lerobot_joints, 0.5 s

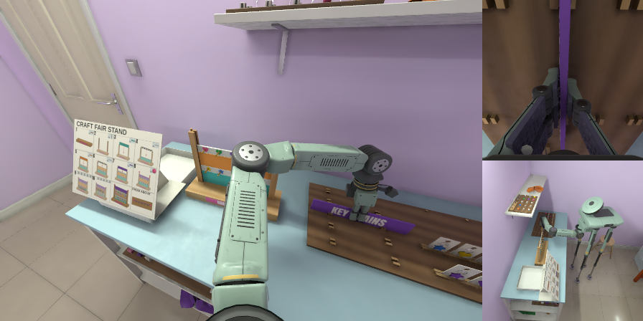R joints -6 102 93 92 73 75 23, 628 -405 42, -7 -20 -98, 95 -30 0, 5. Torso joints 608. Base. Head 3 36. Camera 243 4 553, 81 4 -59, 5 -100 0
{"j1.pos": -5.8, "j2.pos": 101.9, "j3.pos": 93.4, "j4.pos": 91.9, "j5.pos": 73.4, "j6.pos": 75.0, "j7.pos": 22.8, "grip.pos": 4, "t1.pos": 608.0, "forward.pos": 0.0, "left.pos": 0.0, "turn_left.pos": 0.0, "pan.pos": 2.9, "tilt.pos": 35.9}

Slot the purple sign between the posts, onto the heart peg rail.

{"j1.pos": -11.6, "j2.pos": 108.9, "j3.pos": 84.5, "j4.pos": 93.2, "j5.pos": 65.6, "j6.pos": 82.9, "j7.pos": 24.2, "grip.pos": 0, "t1.pos": 608.0, "forward.pos": -0.1, "left.pos": -0.2, "turn_left.pos": 0.0, "pan.pos": 2.9, "tilt.pos": 35.9}
